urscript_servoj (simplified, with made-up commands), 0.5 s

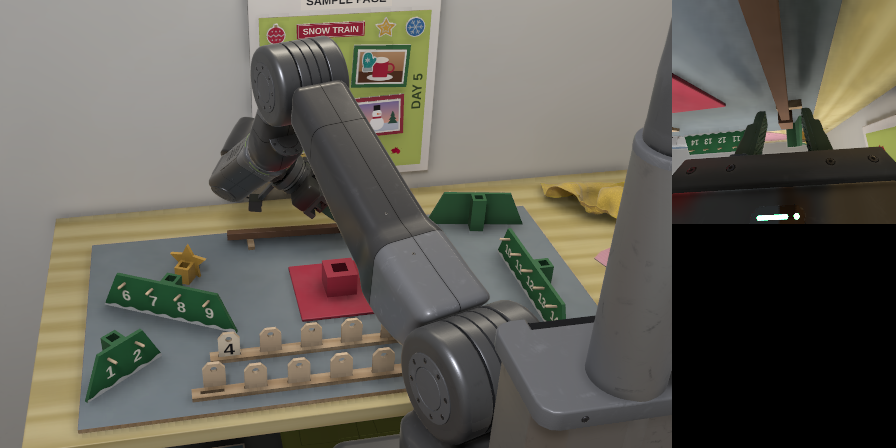R joints -17 75 53 -45 79 -48, 716 -12 48, -6 -75 -66, 100 -9 1, 40. Torso joints 504. Base. Camera -545 274 838, 83 -17 -53, -19 -98 1
servoj([-0.2935, 1.3124, 0.9222, -0.7893, 1.3758, -0.8329])
rq_move(162)
set_torso([0.504])
set_base([0.000, 0.000, 0.0000])

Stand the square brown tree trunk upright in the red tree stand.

servoj([-0.2765, 1.3229, 0.9387, -0.8010, 1.3498, -0.8234])
rq_move(254)
